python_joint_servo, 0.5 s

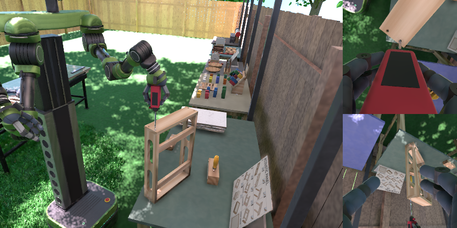R joints 53 26 129 38 -108 -153, 449 -475 1371, 39 41 -82, -77 63 -5, 55, tips 0 -37 145, 12 35 146, -12 36 147. L joints -28 71 55 -29 -96 -142, 735 -71 1429, 0 0 -100, 94 34 0, 35, tips 0 25 144, 12 -26 146, -12 -26 145. Torso joints 832. Base. Camera 1229 -900 1867, -39 80 -46, 88 47 6
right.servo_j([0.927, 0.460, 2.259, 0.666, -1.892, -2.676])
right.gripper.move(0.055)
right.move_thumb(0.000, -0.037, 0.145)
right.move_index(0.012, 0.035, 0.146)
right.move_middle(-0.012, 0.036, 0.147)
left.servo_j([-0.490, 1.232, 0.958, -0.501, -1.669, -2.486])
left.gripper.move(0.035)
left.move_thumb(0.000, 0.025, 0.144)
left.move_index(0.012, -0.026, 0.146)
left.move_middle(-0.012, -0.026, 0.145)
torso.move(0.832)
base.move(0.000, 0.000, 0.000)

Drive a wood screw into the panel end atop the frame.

right.servo_j([0.922, 0.465, 2.254, 0.661, -1.891, -2.675])
right.move_thumb(0.000, -0.036, 0.145)
left.servo_j([-0.488, 1.214, 0.944, -0.495, -1.653, -2.479])
left.gripper.move(0.020)
left.move_thumb(0.000, -0.016, 0.121)
left.move_index(0.012, 0.009, 0.132)
left.move_middle(-0.012, 0.009, 0.131)
torso.move(0.831)
